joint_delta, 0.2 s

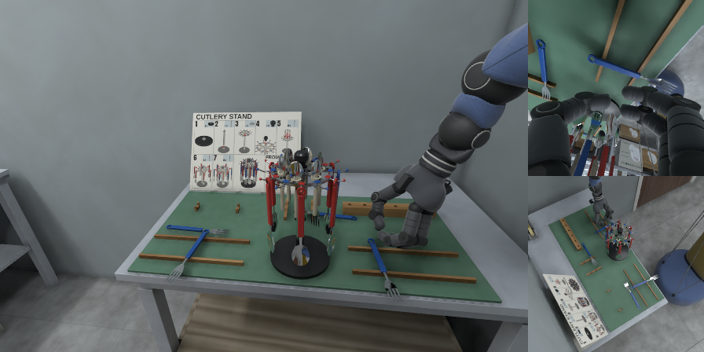R joints 85 71 -123 99 -42 14 -83, 600 -491 102, 0 40 -91, -94 -32 -14, 13, tips 0 -19 158, 15 17 161, -15 17 160. Torso joints 894. Base. Camera 76 -320 504, 88 16 -44, 15 -99 -5

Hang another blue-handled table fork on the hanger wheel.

R493489514515465431332501t500501500i500500500m500500500 B500500500
